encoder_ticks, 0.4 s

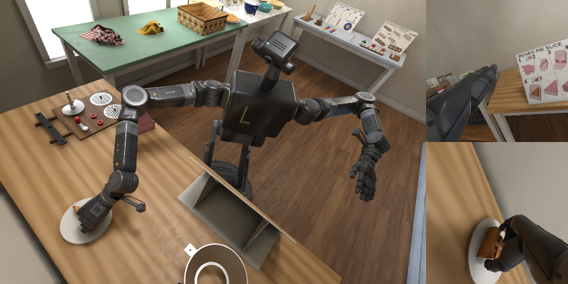R joints 103 63 -116 78 50 -60 48, 555 -571 859, -16 -40 -90, 92 -39 2, 45, tips 15 5 124, 15 86 126, 6 44 74, -10 40 66, -22 39 59. L joints 85 115 -72 131 129 -29 -11, 361 330 1056, 33 -47 -82, -86 21 -46, 29, tips 55 -104 74, 27 -143 97, 5 -153 102, -18 -145 98, -40 -123 85. Torso joints 239. Base. Camera 809 -262 1676, -66 9 -75, -7 98 18
3224,2769,723,2938,2620,1362,2590,45,15,5,124,15,86,126,6,44,74,-10,40,66,-22,39,59,3011,3353,1226,3542,3510,1713,1921,29,55,-104,74,27,-143,97,5,-153,102,-18,-145,98,-40,-123,85,239,0,0,2048

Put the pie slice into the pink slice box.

3225,2769,723,2939,2620,1362,2590,26,15,15,124,16,77,126,6,44,70,-10,40,62,-20,39,55,3011,3353,1226,3542,3510,1713,1921,30,55,-104,74,27,-143,97,5,-153,102,-18,-145,98,-40,-123,85,239,0,0,2048
